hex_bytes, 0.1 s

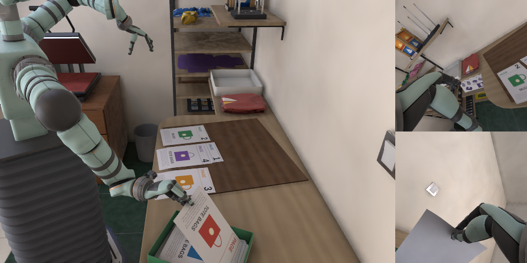R -20 556 607, 82 51 -27, 39 -84 -38, 0, tips 13 31 106, 14 42 105, 5 37 58. L -241 357 1330, 0 100 0, -84 0 -54, 81, tips 13 10 103, 18 -89 104, 3 -90 105. Base. Camera 722, 0 49 87, 100 0 0

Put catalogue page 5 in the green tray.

7B96F67FE86C7FA7F7FFF800800800800800800800800800800800800800800800000800800800800800800800800800800800800
